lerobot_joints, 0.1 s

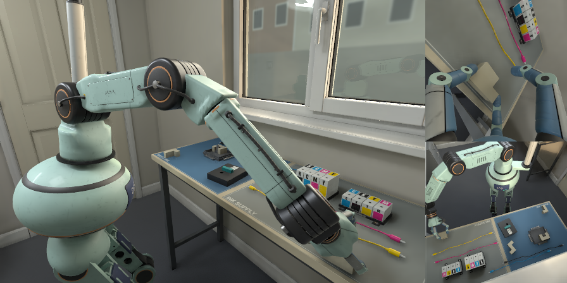R joints 50 71 57 68 56 -57, 561 -438 49, 68 29 -67, 64 -67 37, 72, tips 0 -46 147, 33 19 146, -41 26 146. Torso joints 291. Base. Camera 154 -797 458, 25 92 -31, 96 -28 -3
{"j1.pos": 50.3, "j2.pos": 70.7, "j3.pos": 56.6, "j4.pos": 68.2, "j5.pos": 55.9, "j6.pos": -57.2, "grip.pos": 51, "thumb_x.pos": 0.0, "thumb_y.pos": -45.6, "thumb_z.pos": 146.7, "index_x.pos": 33.0, "index_y.pos": 19.1, "index_z.pos": 145.8, "middle_x.pos": -40.7, "middle_y.pos": 25.8, "middle_z.pos": 146.4, "t1.pos": 291.0, "forward.pos": 0.0, "left.pos": 0.0, "turn_left.pos": 0.0}

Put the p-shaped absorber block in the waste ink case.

{"j1.pos": 50.4, "j2.pos": 67.6, "j3.pos": 58.7, "j4.pos": 66.8, "j5.pos": 56.4, "j6.pos": -55.4, "grip.pos": 40, "thumb_x.pos": 0.0, "thumb_y.pos": -39.9, "thumb_z.pos": 146.0, "index_x.pos": 32.7, "index_y.pos": 19.0, "index_z.pos": 145.7, "middle_x.pos": -34.7, "middle_y.pos": 18.2, "middle_z.pos": 145.5, "t1.pos": 291.0, "forward.pos": -0.1, "left.pos": -0.2, "turn_left.pos": 0.0}
